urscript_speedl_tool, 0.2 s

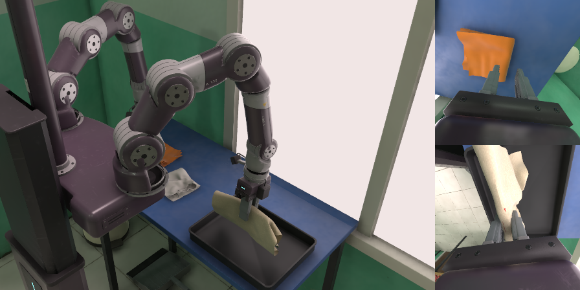R 98 906 949, -12 98 -12, 68 17 71, 21. L -249 973 1440, 5 100 -4, -79 6 62, 35. Base. Camera 1041, 1 58 82, 100 -1 0

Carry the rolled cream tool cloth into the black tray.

speedl(in_tool([-0.034, -0.036, 0.061, 0.00, 0.00, 0.00]), a=5) # right
rq_move(225) # right
speedl(in_tool([0.000, 0.000, 0.000, 0.00, 0.00, 0.00]), a=5) # left
rq_move(160) # left
set_base([0.000, 0.000, 0.00])
